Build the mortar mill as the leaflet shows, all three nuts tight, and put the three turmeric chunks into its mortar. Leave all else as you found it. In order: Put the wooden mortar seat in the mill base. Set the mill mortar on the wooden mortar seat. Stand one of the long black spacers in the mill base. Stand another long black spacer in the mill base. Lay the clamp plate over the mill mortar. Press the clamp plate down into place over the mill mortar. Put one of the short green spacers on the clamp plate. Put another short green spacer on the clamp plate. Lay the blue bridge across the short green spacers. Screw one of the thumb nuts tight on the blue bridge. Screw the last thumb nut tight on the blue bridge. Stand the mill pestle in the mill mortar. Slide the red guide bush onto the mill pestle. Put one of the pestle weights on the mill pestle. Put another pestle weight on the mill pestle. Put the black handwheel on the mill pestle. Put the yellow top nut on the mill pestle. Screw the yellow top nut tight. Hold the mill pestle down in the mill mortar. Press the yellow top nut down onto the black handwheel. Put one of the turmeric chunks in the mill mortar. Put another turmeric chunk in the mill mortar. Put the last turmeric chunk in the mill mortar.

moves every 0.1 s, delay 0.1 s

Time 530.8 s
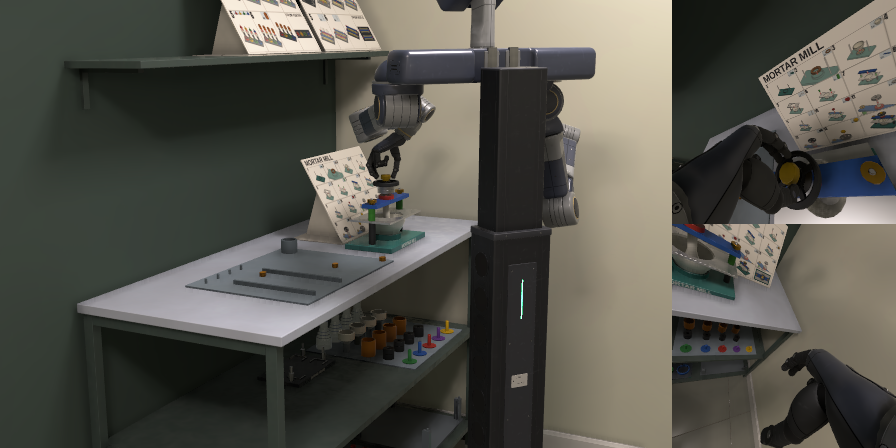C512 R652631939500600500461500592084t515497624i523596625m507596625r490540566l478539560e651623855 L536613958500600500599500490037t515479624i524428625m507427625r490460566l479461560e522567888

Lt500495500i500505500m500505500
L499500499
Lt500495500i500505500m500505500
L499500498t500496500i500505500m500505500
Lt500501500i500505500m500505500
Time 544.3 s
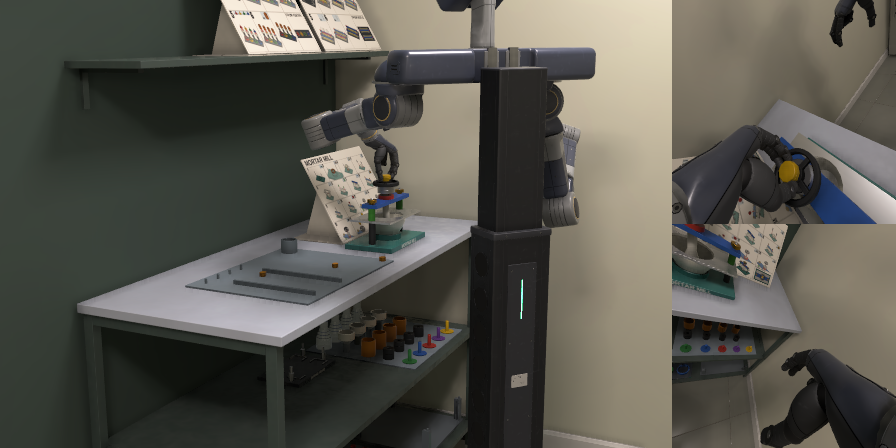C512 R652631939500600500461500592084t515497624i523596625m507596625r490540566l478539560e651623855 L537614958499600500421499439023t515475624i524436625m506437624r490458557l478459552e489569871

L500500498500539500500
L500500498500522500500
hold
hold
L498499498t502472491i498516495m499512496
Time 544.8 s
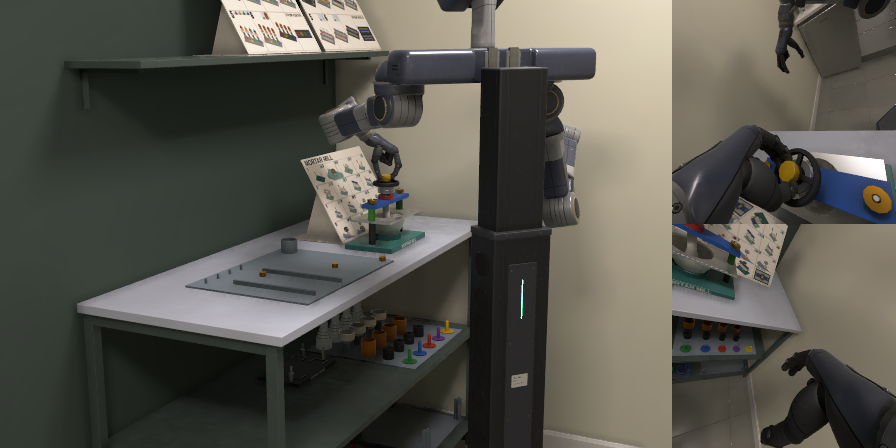C512 R652631939500600500461500592084t515497624i523596625m507596625r490540566l478539560e651623855 L537614958501600500402501479023t515475624i524436625m506437624r490458556l478458551e501566880

L499498498500500501500t501487497i499507498m500505498
Lt500501500i500499500m501500500
L499498498500497501500t500502500i499498500m501499500
L499498499500481501500t500503500i500497500m500497500e482504487
L499499499500465500500t500503500i500496500m500497500
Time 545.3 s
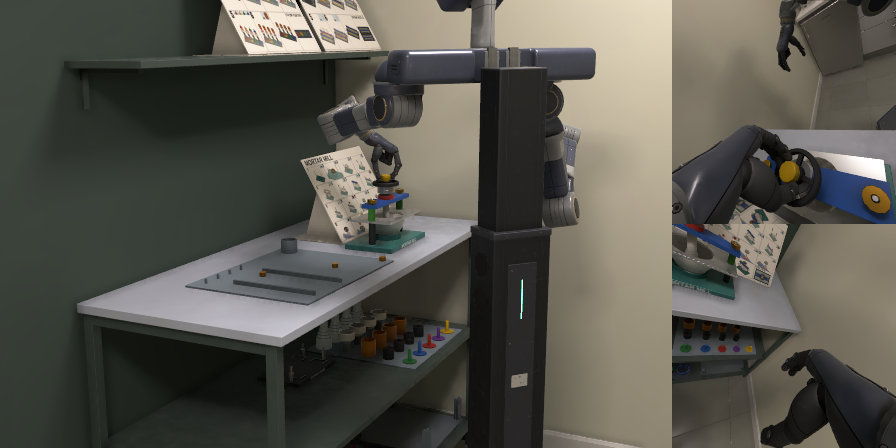C512 R652631939500600500461500592084t515497624i523596625m507596625r490540566l478539560e651623855 L537613958499600499404499473028t515477625i524433625m507435625r490458556l478458551e500566880

L499499498501459499500t500504500i500494500m500493500r500502502l500501502
L499499498501458500500t500502500m500494500r500502506l500501503e476500479
L500498499501459500500
L501499499501460499500t501499500l501501506e491496493
L501499499500461499500m500499500r500500502
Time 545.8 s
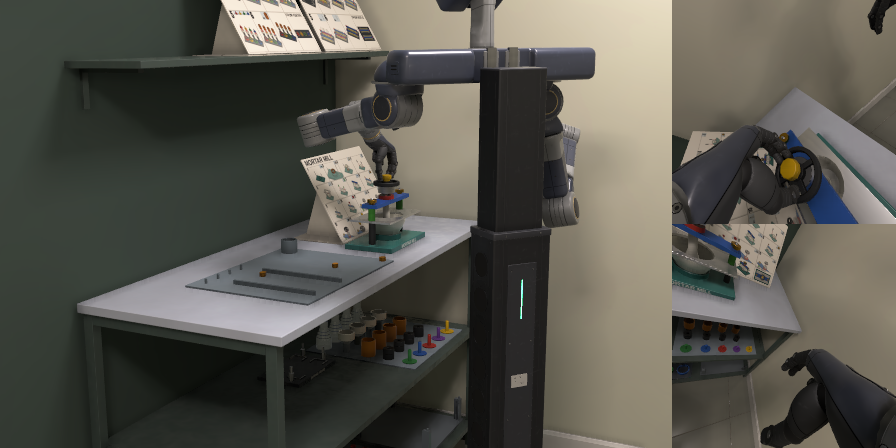C512 R652631939500600500461500592084t515497624i523596625m507596625r490540566l478539560e651623855 L536613958499600500450499413038t514480624i523427625m506428625r490460561l478460554e486567868

L500499499500460500500r500500502
L500499499500458500500r500500502
L499500499500456500500r500500502
L499500499500453500500r500500502l500501501e525494523
L499499499500449500500r500500502
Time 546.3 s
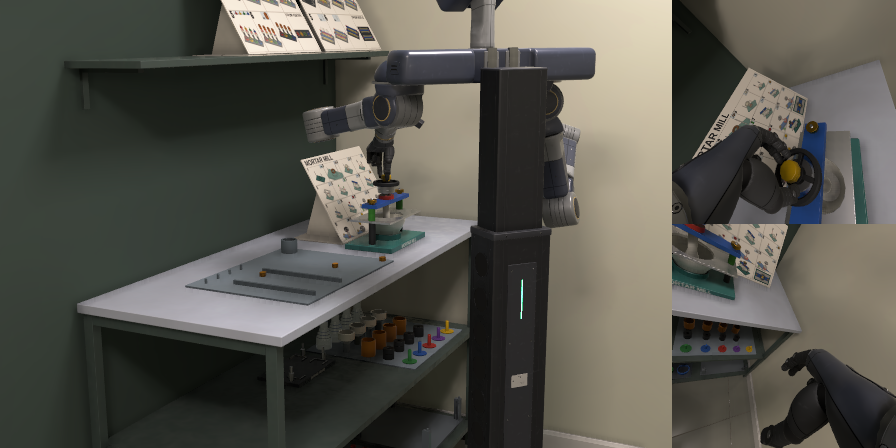C512 R652631939500600500461500592084t515497624i523596625m507596625r490540566l478539560e651623855 L536613958500600500527500404038t515480624i523427625m506427625r490460564l479460559e489565872

L499499499500447501500
L500500498500447501500e548497528
L500500498500447500500
L500499497499449500500
L500500496499467500500
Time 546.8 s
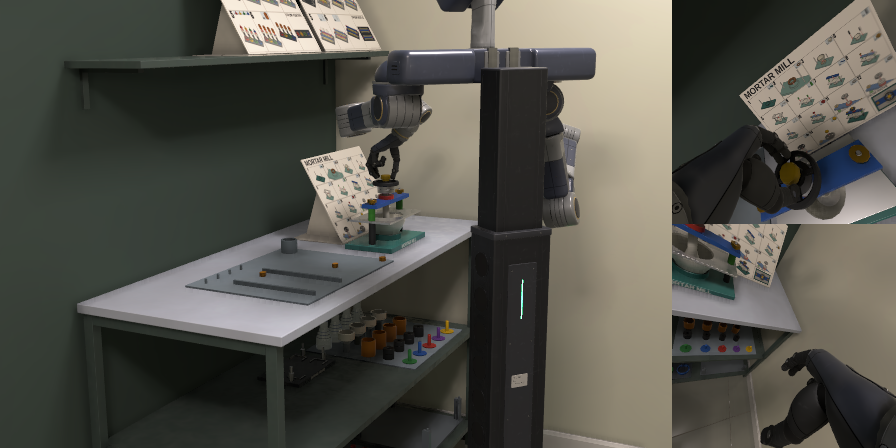C512 R652631939500600500461500592084t515497624i523596625m507596625r490540566l478539560e651623855 L536613958500600501596500471038t515480624i523427625m506427625r490460566l478461560e511563886

L500500496499488501500
hold
L499499498500500500500
hold
Lt500496500i500504500m500503500
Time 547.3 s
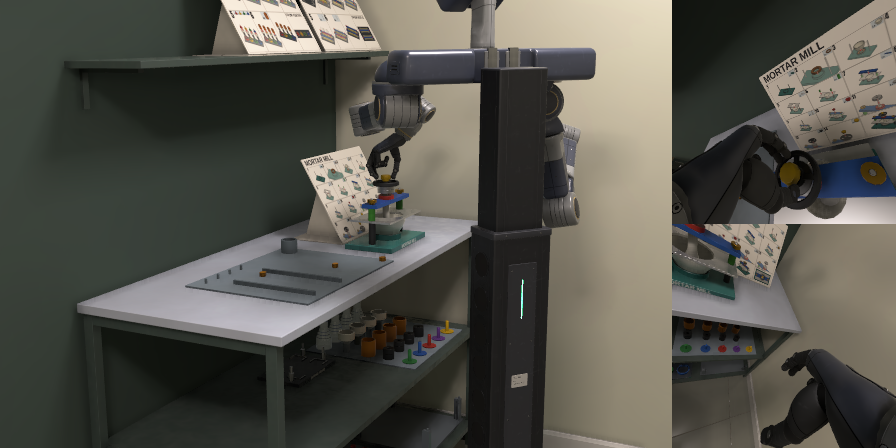C512 R652631939500600500461500592084t515497624i523596625m507596625r490540566l478539560e651623855 L536613958499600500600501490038t515480624i523427625m506427625r490460566l478461560e521563889

L500500498t500495500i500505500m500505500
L499501498t500495500i500505500
Lt500495500i500505500m500505500
Lt499500500i500505500m500505500
Li500501500m500505500
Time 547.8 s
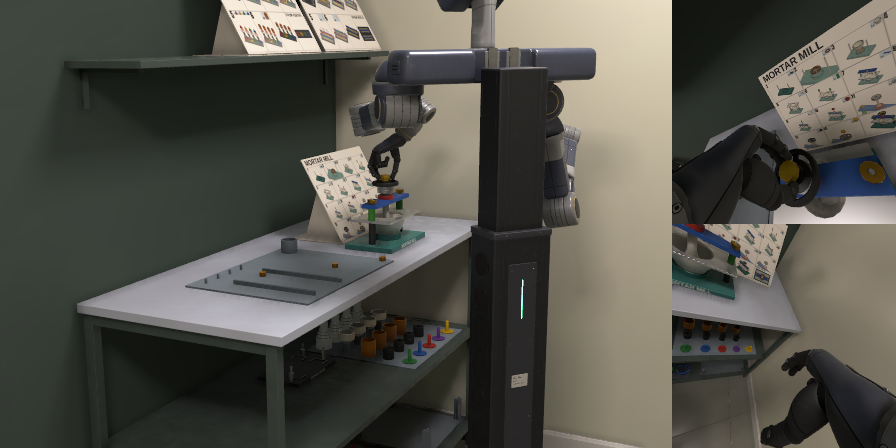C512 R652631939500600500461500592084t515497624i523596625m507596625r490540566l478539560e651623855 L536613958499600500600501490028t515476625i524433626m506433625r490460566l478461560e521563889

Lm500505500
L500500499t501486497i499506498m500503498r500500499l501499499
L500501499500502500500t503474492i499512496m499508496r500500497l501500497
L500501499500520500500t503473492i499512497m499508496e479500494
L499500499500541500500t502476493r500500497l501500497
L498500498500551499500t502475492i498514496m500510496r500500497l501500497e448501479
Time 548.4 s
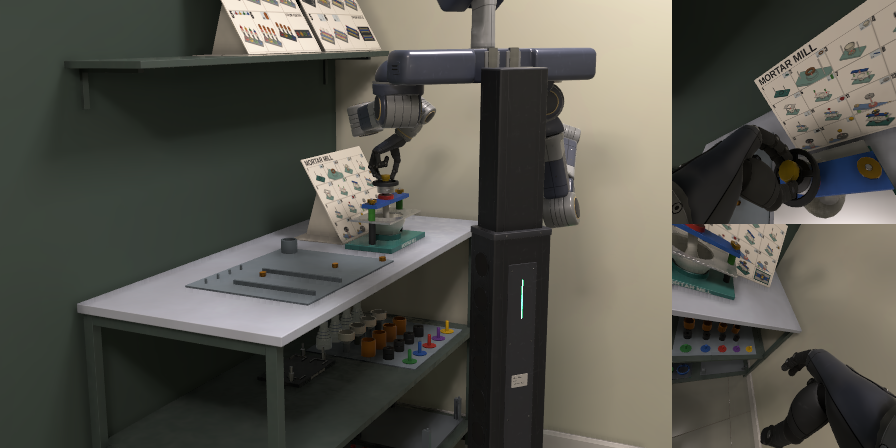C512 R652631939499600500461500592084t515497624i523596625m507596625r490540566l478539560e651623855 L536614958499600500597501478024t515474624i524434625m506436625r490460564l479461558e517563888

L499500499500553499500t503472490i497516494m500512495
L500500499500553500500t503469489i497518494m500513495r500500497l500500498
L501501499500552500500t503468488m500513494r500499497l500500498e463504473
L501500499499549499500l500500498
L501500499500546499500r500499498l500499498e477497481
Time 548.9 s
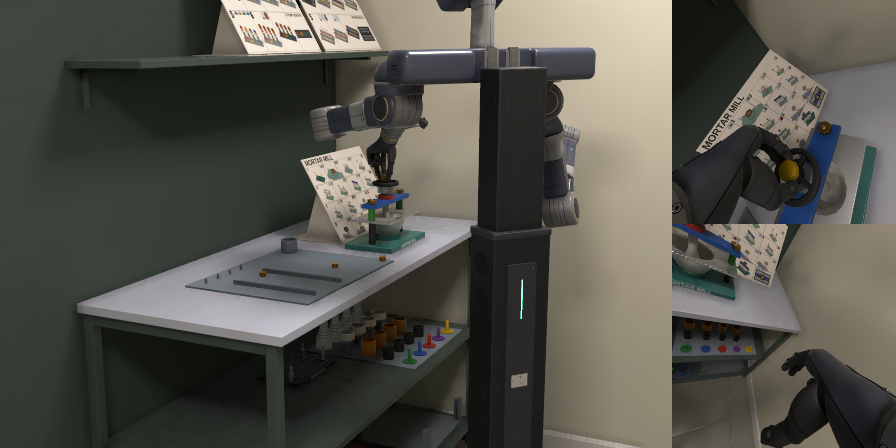C512 R652631939500600500461500592084t515497624i523596625m507596625r490540566l478539560e651623855 L536614958499600500535500406023t515474624i525435625m506437625r490460559l479461554e492564874

L500500499500543499500
L499500499500541499500m499512495r500499498
L501500499500540499500
L500500499500539500500r499499499l500499499
L501500499500540500500e513506510
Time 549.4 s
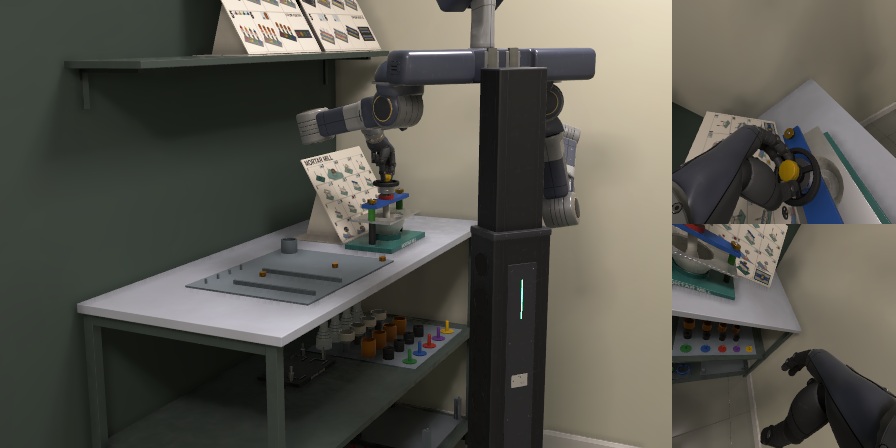C512 R652631939500600500461500592084t515497624i523596625m507596625r490540566l478539560e651623855 L536614958499600500455499411023t515474624i525435625m506437624r490459557l479460552e485566868

L500500498500541499500
L500500498500543500500i496518494r500499499l500499499
L500500498500543500500
L501500498500529500500
hold
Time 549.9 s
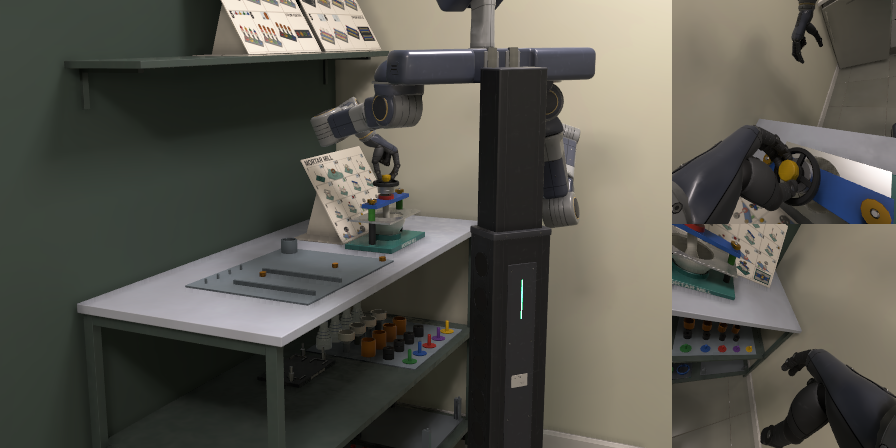C512 R652631939500600500461500592084t515497624i523596625m507596625r490540566l478539560e651623855 L536614958500600500405500469023t515473624i524434625m505437624r490457556l478458551e497567878

L499500498500502501500
hold
hold
L499498499t502473491i498516495m500510496
Lt501488497i499507498m500504498
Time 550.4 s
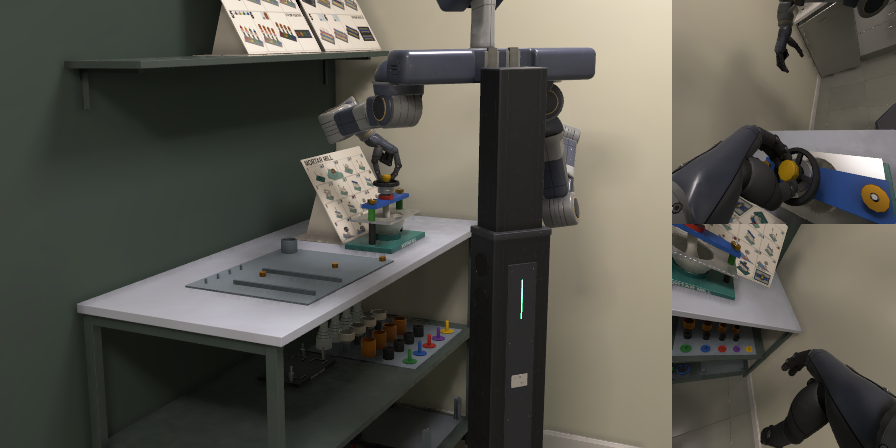C512 R652631939500600500461500592084t515497624i523596625m507596625r490540566l478539560e651623855 L537614958500600500402500479023t515473624i523434625m505437624r490457556l478458550e501565880

L500497498t500501500i500499500m500499500
L500497498501497500500t500502500i500498500m500498500
L499498499501481500500t500503500i500497500m500497500e480503486
L499499499500464500500t500503500i500496500m500497500
L499499498500458500500t500505500i500494500m501493500r500500503l500501503
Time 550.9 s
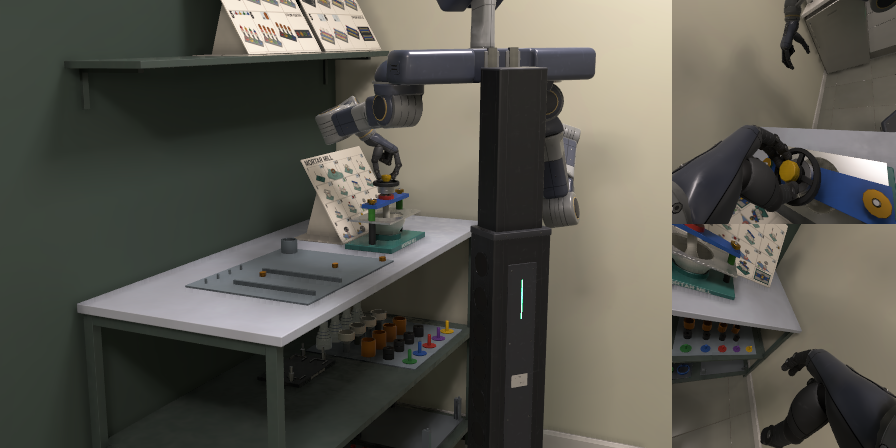C512 R652631939500600500461500592084t515497624i523596625m507596625r490540566l478539560e651623855 L537613958499600500406499466029t515476624i524432626m505434625r490457556l478458550e496566877

L499499498501459500500t500503500i500496500r500501503e477499481
L500499499501461500500t500501500r500502507l501502506
L501500499500461499500r500501504l501501503e493503492
L501500499500460499500i500501500e503517497
L500499500501465500500r500500502l501501503e510521502
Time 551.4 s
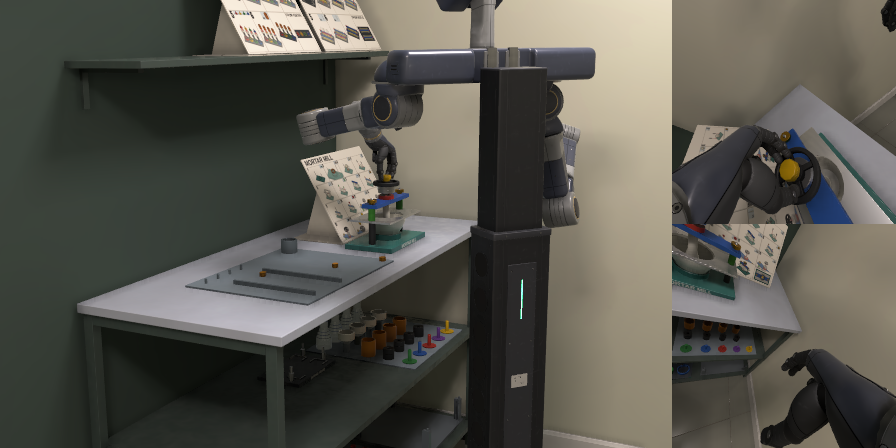C512 R652631939500600500461500592084t515497624i523596625m507596625r490540566l478539560e651623855 L536613958499600500456499410038t515480624i524427626m506427625r490459562l478460556e485567868

L500498500501481500500m500500501
L499499499500494500500r500500502
Lr500500502l500500502
hold
Lt500495500i500506500m500506500r500501502
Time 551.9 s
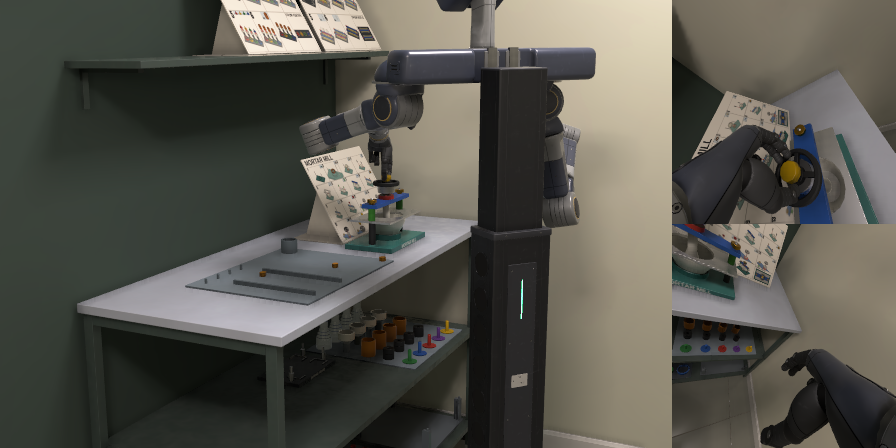C512 R652631939500600500461500592084t515497624i523596625m507596625r490540566l478539560e651623855 L536613958500600500487500401038t515480625i524428626m506427626r490459565l479461559e488572868

L500500498
Lt500495500i500506500m500506500
Lt500495500m500506500
L500500499t499500500i500501500m500506500
Lm500506500
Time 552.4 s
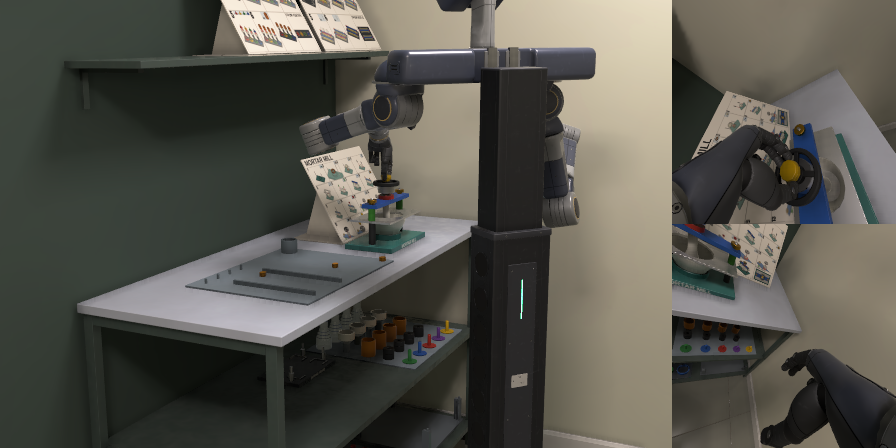C512 R652631939500600500461500592084t515497624i523596625m507596625r490540566l478539560e651623855 L536613958500600500487500401027t515475625i524432626m506435626r490460566l479461560e488572868

Lt501489498i499507499m500504498r500500499l500500499
L500501498t502476494i498512497m500507496r500500497l500500497
L500502498500507500500t502476493m500507496l501500497
L500501498500523500500t503475492i498513496m500509496r500500497e496496498
L500501498499535500500t503473490i498515495m500511495r500500497l501499497
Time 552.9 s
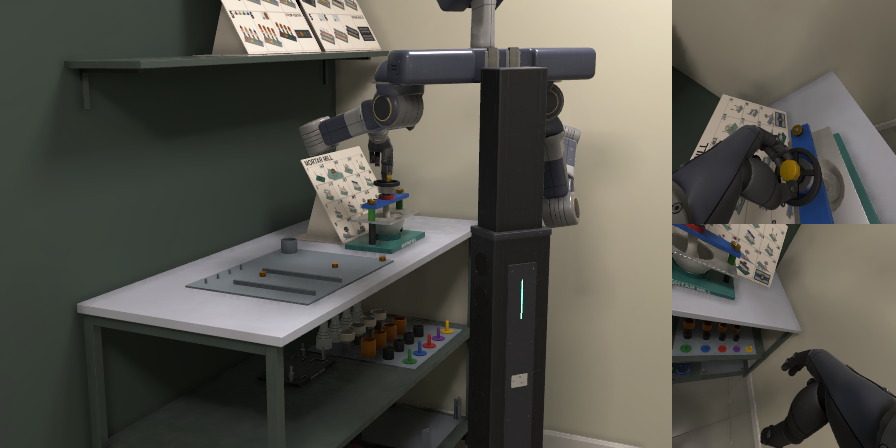C512 R652631939500600500461500592084t515497624i523596625m507596625r490540566l478539560e651623855 L536614958500600500478500403023t515473624i524434626m506437625r490460563l479461557e488573868

L500501499499540500500t503470489i498518494m500513494
L501501499500542500500t503468488m499514494r500500497
L501501498500543500500r500500497l500500498
L500501497499544500500t504468487m499513494l500500498
L500501497499543500500i497518493r500499497l500500498
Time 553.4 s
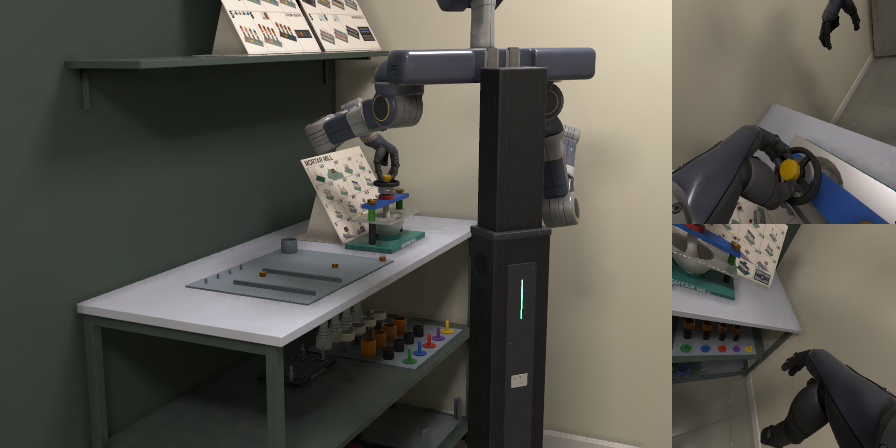C512 R652631939500600500461500592084t515497624i523596625m507596625r490540566l478539560e651623855 L536614958499600500416499446022t514473624i525434626m505438625r490460559l479460554e492572872

L501500497500529499500
L500500497500512500500
Lr499499499l500499499
hold
L500500497
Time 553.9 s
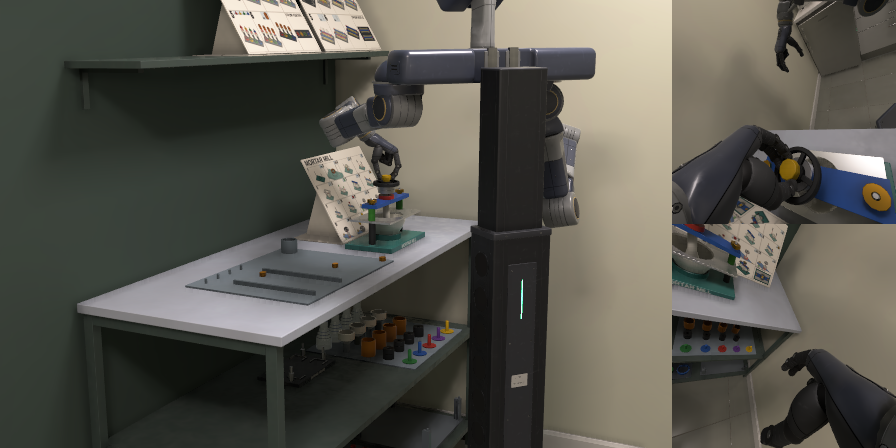C512 R652631939500600500461500592084t515497624i523596625m507596625r490540566l478539560e651623855 L537614958500600500402500479022t515472624i525433625m505438625r490459557l479460552e501568880

Lt503473491i497516495m500511496r500499499l500499499
L500499497t501488497i499507498m500505498l500499500
L500497497t500501500i500499500m500499500r500501500l500501500
Lt500501500i500498500m500498500r500501501l500501501
L499498498500499500500t501502500i500497500m500497500
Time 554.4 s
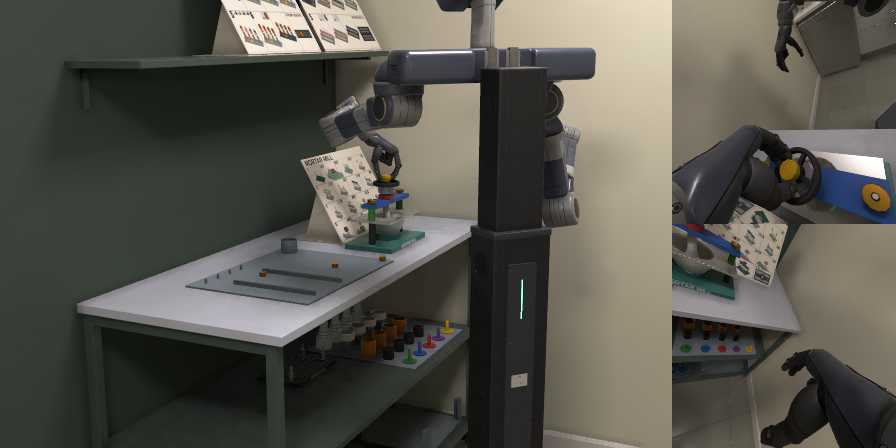C512 R652631939500600500461500592084t515497624i523596625m507596625r490540566l478539560e651623855 L537614958499600500402499479026t514475625i525432625m505436625r490459556l478459551e501567880

L499498498500485500500t501503500i500496500m500497500e485503490
L499499499500466500500t501506500i500494500m500493500r500500503l501501502
L499499498501458500500t500504500i500497500m501493500l501501504
L499498498501457499500i499499500m501495500r500501503l501501503
L500499499500457499500r500500505
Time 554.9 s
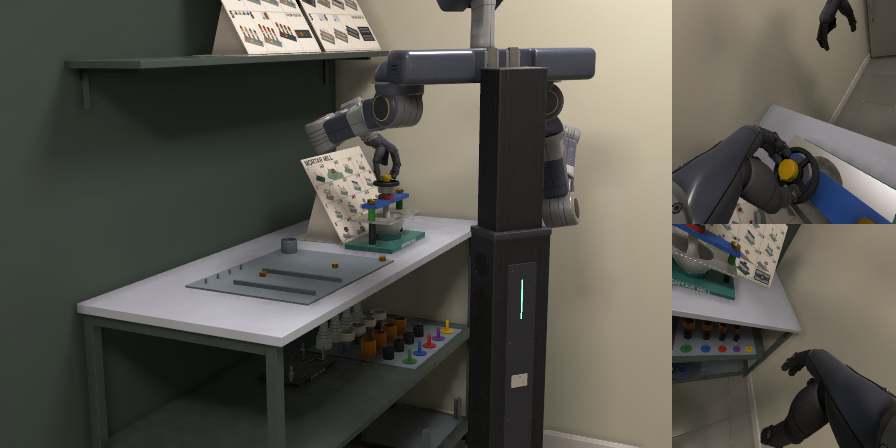C512 R652631939500600500461500592084t515497624i523596625m507596625r490540566l478539560e651623855 L536613958499600500424499435038t515480624i524426625m506428625r490459560l478461555e492571872

L501500500500457500500t500499500l500500502e497514490
L501500500501457500500r500500504e511527497
L500499500501466500500e516527500
L499499499500483500500r500500502l500500502
hold
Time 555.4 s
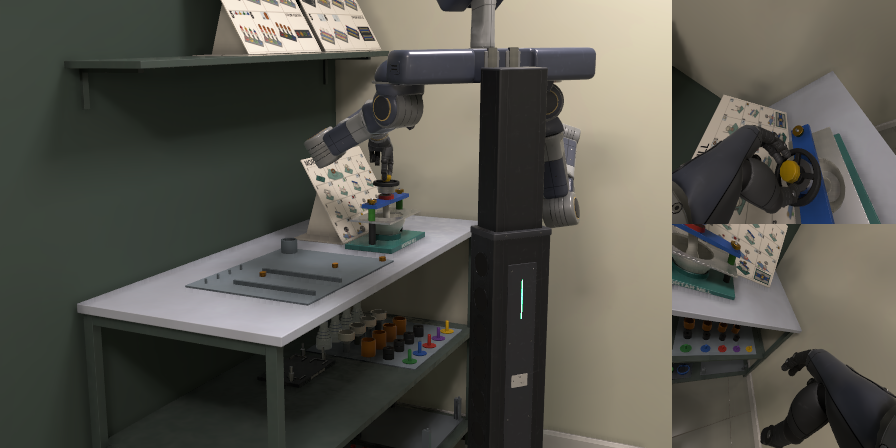C512 R652631939500600500461500592084t515497624i523596625m507596625r490540566l478539560e651623855 L536613958500600501485500401037t515479624i524427625m506427625r490460565l478461557e491580867

hold
L500500498500500500500t500495500i500504500m500504500l501500501
L500501498i500505500m500505500l501500501
Lt500495500i500505500m500505500
Lt500495500i500505500m500505500
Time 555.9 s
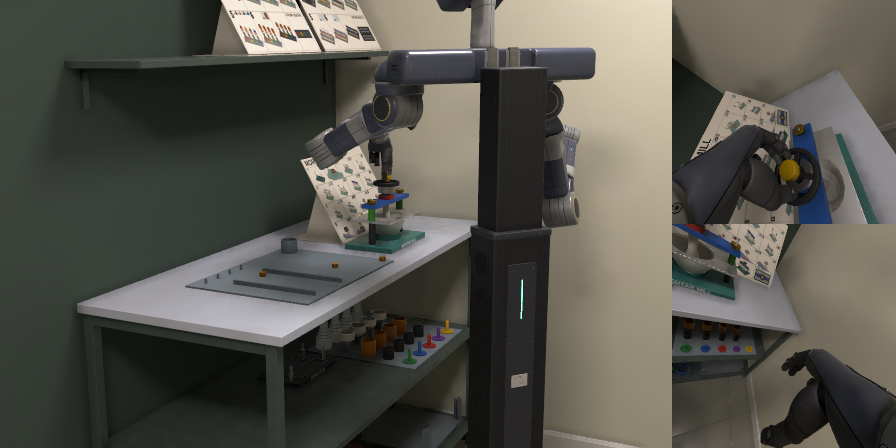C512 R652631939500600500461500592084t515497624i523596625m507596625r490540566l478539560e651623855 L536614958500600500487500401030t515475625i524431626m506431625r490460566l479461559e492581867

L500499499t500501500i500501500m500505500
Lt500501500m500505500
L500500499t500492498i500504499m500502499
L500501499500503500500t502478494i499510497m500506497r500500498l500500498
L500501498500519500500t502478494r500500497e494493499
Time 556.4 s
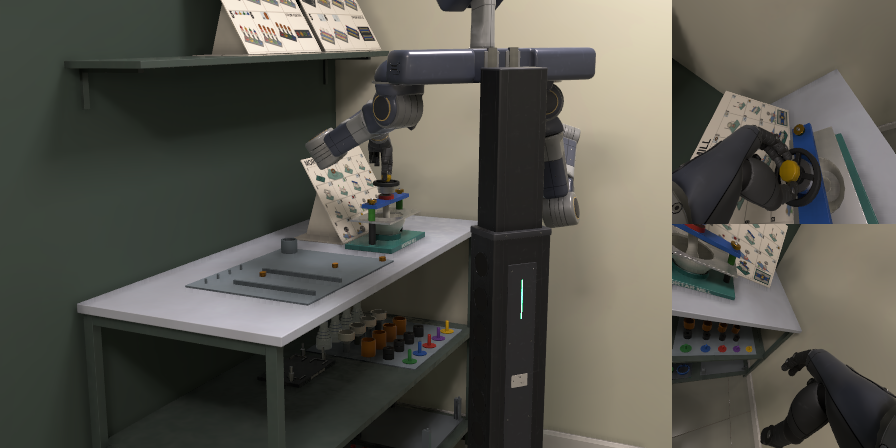C512 R652631939500600500461500592084t515497624i523596625m507596625r490540566l478539560e651623855 L536614958500600500486500401026t515475625i524433625m506435625r490460566l479461559e492581867

L500500498500536500500t502478493i498512497m500508497l501500497
L500500498500543500500t502475492i498514496m499510496r500500497
L500500499500544500500t502473490i498516495m499511495r500500497l501499498
L501500498500544500500t503469488i498518494m499513494l500500498
L501500498500544500500r500500497l500500498
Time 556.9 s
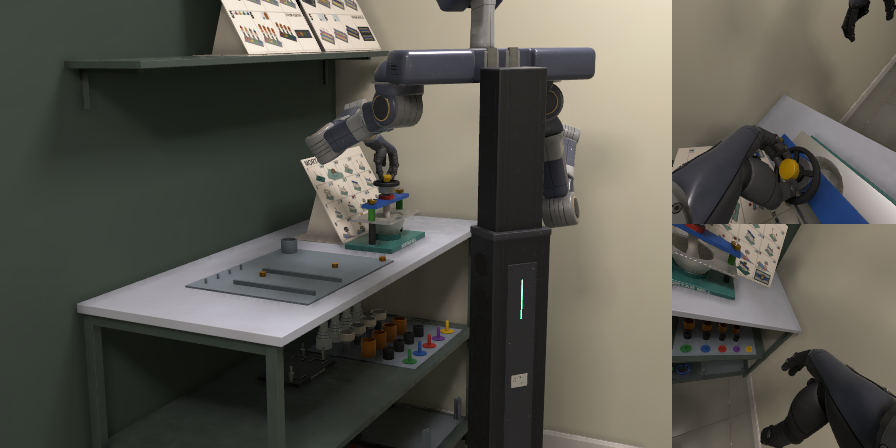C512 R652631939500600500461500592084t515497624i523596625m507596625r490540566l478539560e651623855 L536614958499600500426499433023t515472624i524432625m505436624r490460561l479460556e492578870

L501500498500543500500m500512495l500500498
L501500498500530500500r500499497l500499498
L500500498500512500500
hold
L499500497r500499498l500499498
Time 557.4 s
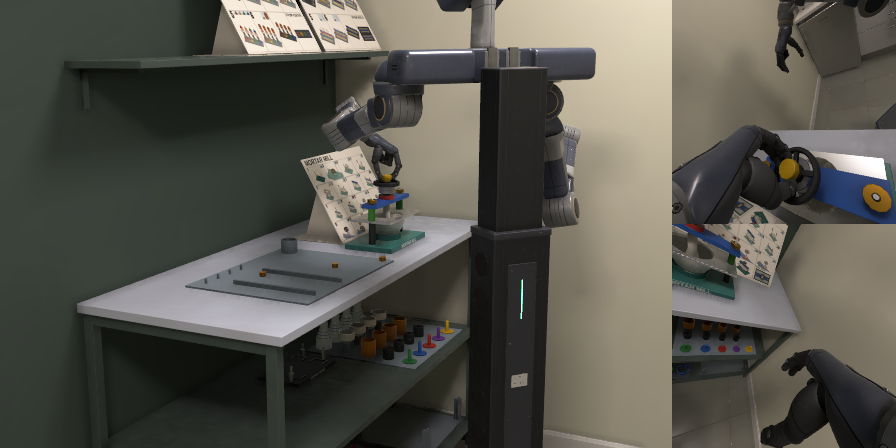C512 R652631939500600500461500592084t515497624i523596625m507596625r490540566l478539560e651623855 L537614958500600500402500479023t515472624i524433625m505436624r490459558l479459553e503570880

hold
hold
Li497518494r499499499
Rt500499500i500501500m499497500
Rt500497500i497504500m498481494
Rt500493499i494507499m498457478
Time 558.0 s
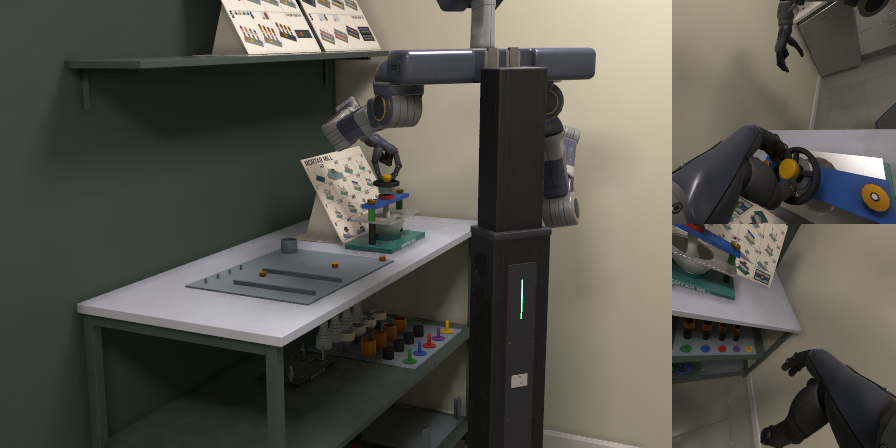C512 R652631939500600500461500592084t515497624i523597625m506594625r490540566l478539560e651623855 L537614958500600500402500478023t515472624i524433625m505436624r490458556l478459551e503570880

Rt500492499i493507499m500455460
Ri495505499m502469460
hold
Rt500499500i499500500
Rm500499494
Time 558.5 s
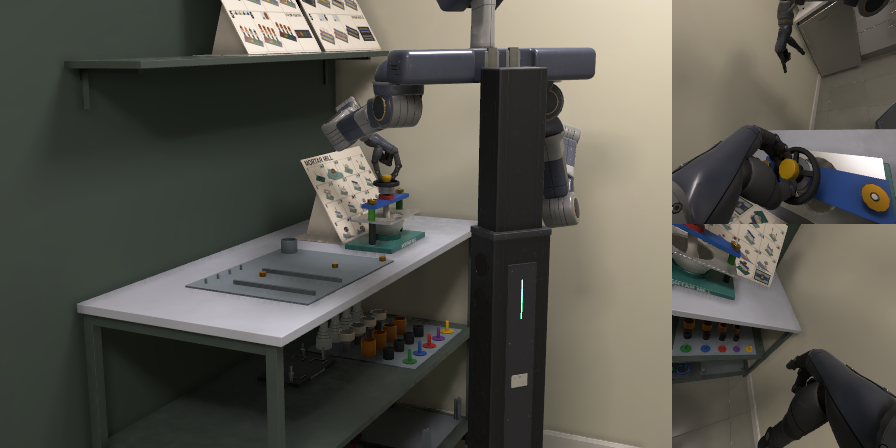C512 R652631939500600500461500592071t515488623i516605624m506544579r490540566l478539560e651623855 L537614958500600500402500478023t515472624i524433625m505436624r490458556l478459551e503570880

R499499499t500502501i499498501 Lt504473490i497516495m500510496r500499500
R491498502499500503500t500510501i499489501e501500506 L500498498t501488497i499507499m500504499
R480496505497499506500t500512501i500489501e503500512 L500497498t500501500i500499500m500499500r500501500
R468494509495498509500t500513501i500487500e509498517 Lt500502500i501498500m500498500r500501500
R460492513494498511500i500488500 L500497499500499500500t500503500i500497500m500498500
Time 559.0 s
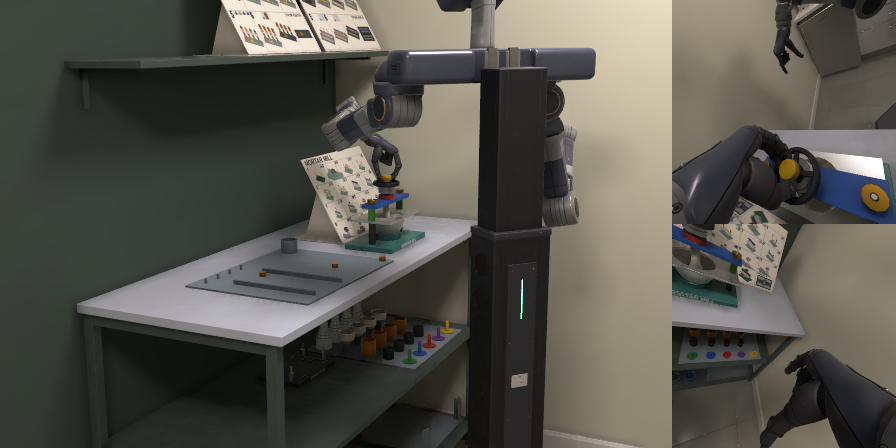C512 R646630941493600497460501592057t515497624i515594625m506543575r490540566l478539560e651623857 L537614958500600500402500478026t514474624i524431626m505434625r490458556l478459551e503570880

R457492513494498512500i500494500 L500498499500485500500t500503500i500496500m500497500e487506490
R458492512495498513500t500502498i500494500 L499499499501468500500t500506500i500495500m500494500r500500503l500500502
R457492512495498513500t500507499 L499500498501459500500t501504500i500498500r500501503l500501503
R456492513494498513500t500503500i500493500m500500499 L499499498501456500500m501497501r500501507l501502506
R457492514494499513500i500499500 L500500498500456500500l500501503
